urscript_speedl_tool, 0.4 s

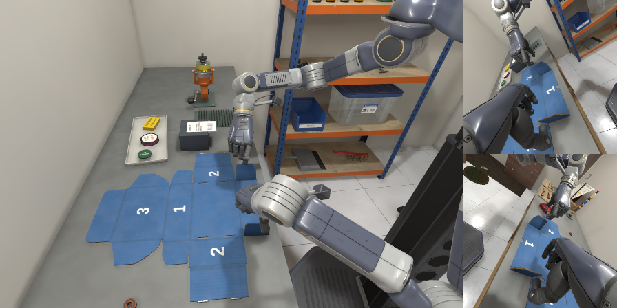R 51 525 652, 0 100 -6, -9 -6 -99, 28, tips 16 17 107, 16 76 108, 6 43 74, -10 40 66, -21 39 60. L 70 525 418, -2 100 6, 26 6 -96, 28, tips 16 -17 107, 16 -77 108, 6 -43 75, -9 -40 66, -22 -39 60. Base. Camera 616, 1 61 79, 100 -1 0

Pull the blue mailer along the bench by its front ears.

speedl(in_tool([-0.002, -0.003, 0.092, 0.00, 0.00, 0.00]), a=5) # right
rq_move(207) # right
set_thumb([0.001, 0.009, 0.000]) # right
set_index([0.004, -0.017, 0.000]) # right
set_middle([0.000, 0.000, 0.000]) # right
set_ring([0.000, 0.000, 0.000]) # right
set_little([0.000, 0.000, 0.000]) # right
speedl(in_tool([-0.001, 0.000, 0.092, -0.02, 0.00, 0.00]), a=5) # left
rq_move(207) # left
set_thumb([0.001, -0.007, 0.000]) # left
set_index([0.001, 0.017, 0.000]) # left
set_middle([0.000, 0.000, 0.000]) # left
set_ring([0.000, 0.000, 0.000]) # left
set_little([0.000, 0.000, 0.000]) # left
set_base([0.000, 0.000, 0.000])
